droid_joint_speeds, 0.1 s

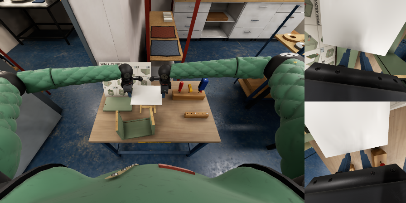R joints 77 37 -103 110 72 -75 -11, 669 -79 190, 0 -1 -100, 100 -3 0, 30. L joints 69 45 -92 111 69 -80 -23, 674 159 190, 0 1 -100, -100 2 0, 30. Torso joints 888. Base. Head 0 54. Camera 139 1 856, 57 0 -82, 0 -100 0

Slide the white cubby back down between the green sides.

[0.10, 0.06, 0.13, 0.33, 0.06, -0.20, 0.49, 0.73, 0.17, 0.11, 0.06, 0.22, 0.19, -0.16, -0.21, 0.73, -0.012, 0.000, 0.000, 0.00, 0.00, 0.00]
